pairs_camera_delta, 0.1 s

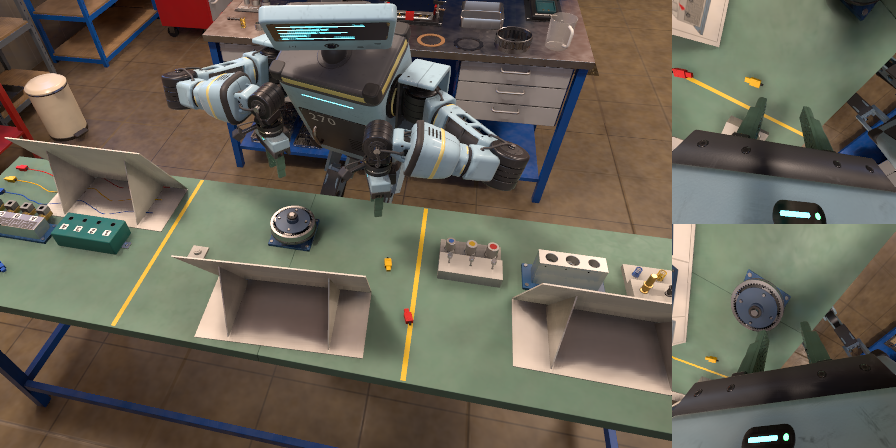R -162 -155 1339, 4 70 71, -53 -59 61, 45. L 105 -51 1269, 4 69 72, -11 -72 69, 48. Base. Camera 1055, -3 -69 -72

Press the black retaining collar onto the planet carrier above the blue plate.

R: position x=-2 y=-4 z=+0 rotation rx=+0.2 ry=+0.0 rz=+0.1 | L: position x=+0 y=+0 z=+0 | base forward=+0 left=+0 turn_left=+0.0
